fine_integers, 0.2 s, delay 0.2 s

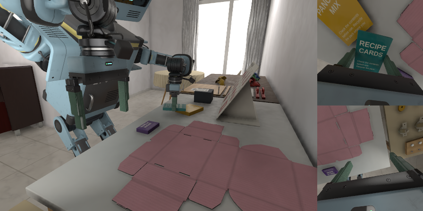R 484 -375 201, 0 0 -100, 0 -100 0, 110. L 387 167 56, -1 0 -100, 39 -92 -1, 80. Base. Camera 773 -626 331, -50 82 -30, 86 52 0
48388,-37501,20079,31405,-10,10,11000,38681,16699,5642,-30736,-6253,120,7969,0,0,0

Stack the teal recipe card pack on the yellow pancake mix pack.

48386,-37481,20081,31401,-12,8,11000,41087,24411,6456,-27393,-15131,87,7715,0,0,0
